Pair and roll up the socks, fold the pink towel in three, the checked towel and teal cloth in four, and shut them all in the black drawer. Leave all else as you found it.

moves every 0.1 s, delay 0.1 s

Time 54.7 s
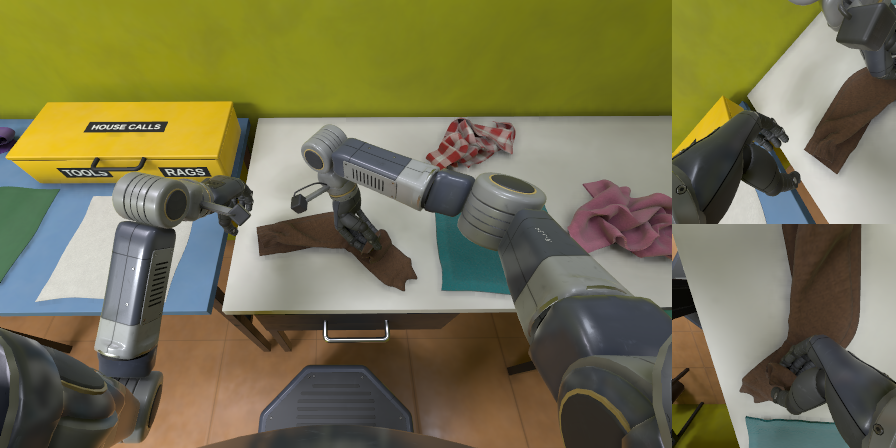C558 R519649328569544443467590529020t515528624i521565625m504562624r487568621l472568609e558592312 L450635338500600501475501403046t515484625i521423626m504422625r488422622l472420609e422629254 E500558

Rr500500501
Rm499522502
Rm499522502
R499507501m499523502r500499500
R496506504r500499499
R492505507m499523502
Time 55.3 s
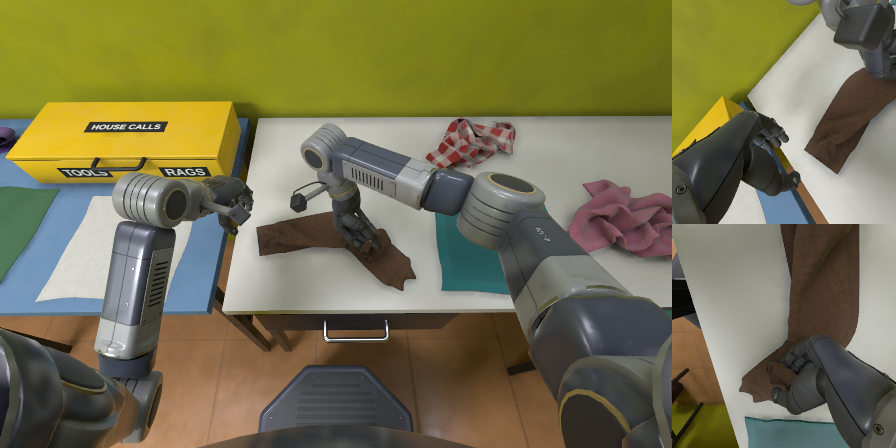C558 R518649328569544443467590529021t515528624i521565625m504564625r487567622l472568609e558592312 L450635338500600501475501403046t515484625i521423626m504422625r488422622l472420609e422629254 E500558

R489503509
R490499509499500500500
R493495506501500503500m500519501
R496489503504500507500e512494502
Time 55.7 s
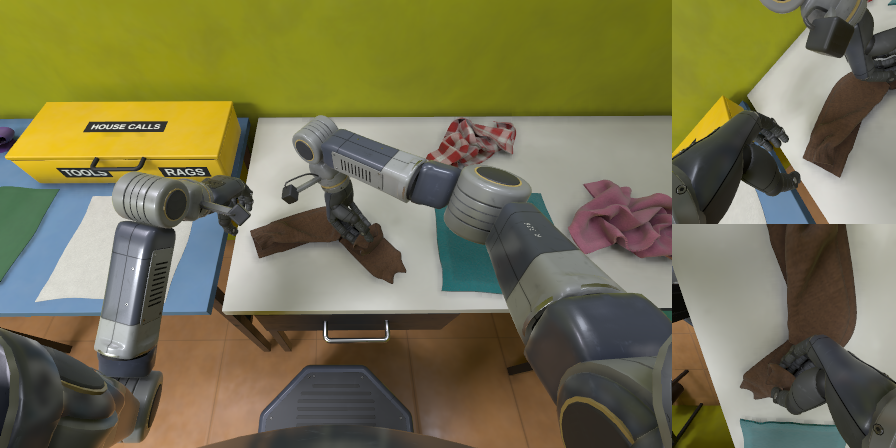C558 R514647332568546443465589530027t515528624i521565625m503575626r488566621l472568609e553589313 L450635337500600500475500403046t515484625i521423626m504422625r488422622l472420609e422629253 E500558

R498482501508500510500m500510501
R500481499510500512500m500501501
R502484498510500514500m500487500
R503488498511500514500m501483499
